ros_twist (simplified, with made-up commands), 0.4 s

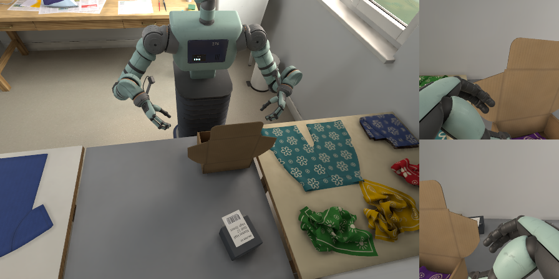R 441 -206 1025, 14 78 -61, 99 -11 9, 40, tips 13 13 104, 18 66 105, 4 65 105. L 441 208 1024, 14 -78 -61, -99 -11 -8, 40, tips 13 -13 104, 18 -66 106, 3 -66 106. Base. Camera 1041 -181 1704, -58 15 -80, 16 98 6

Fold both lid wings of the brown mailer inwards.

right_twist: {linear: {x: 0.001, y: -0.002, z: -0.001}, angular: {x: 0.00, y: 0.00, z: 0.00}}
right_gripper: {position: 0.040}
right_thumb: {thumb_x: 0.000, thumb_y: 0.000, thumb_z: 0.000}
right_index: {index_x: 0.000, index_y: 0.000, index_z: 0.000}
right_middle: {middle_x: 0.000, middle_y: 0.000, middle_z: 0.000}
left_twist: {linear: {x: 0.001, y: -0.002, z: 0.000}, angular: {x: 0.00, y: 0.00, z: 0.00}}
left_gripper: {position: 0.040}
left_thumb: {thumb_x: 0.000, thumb_y: 0.000, thumb_z: 0.000}
left_index: {index_x: 0.000, index_y: 0.000, index_z: 0.000}
left_middle: {middle_x: 0.000, middle_y: 0.000, middle_z: 0.000}
cmd_vel: {linear: {x: -0.023, y: 0.081}, angular: {z: 0.015}}
